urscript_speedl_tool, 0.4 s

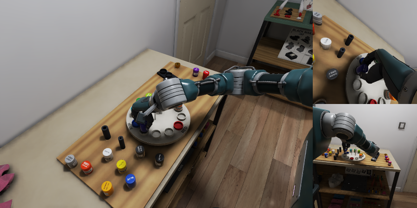R -54 529 432, 0 100 0, -76 0 65, 22, tips 15 27 124, 23 64 125, 6 65 125, -11 42 56, -22 41 51. Base. Camera 609, -1 71 71, 100 1 0

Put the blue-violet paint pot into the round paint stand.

speedl(in_tool([0.002, 0.003, 0.006, 0.00, -0.01, -0.01]), a=5)
rq_move(235)
set_thumb([0.000, 0.000, 0.000])
set_index([0.000, 0.000, 0.000])
set_middle([0.000, 0.000, 0.000])
set_ring([0.000, 0.000, 0.000])
set_little([0.000, 0.000, 0.000])
set_base([0.000, 0.000, 0.000])
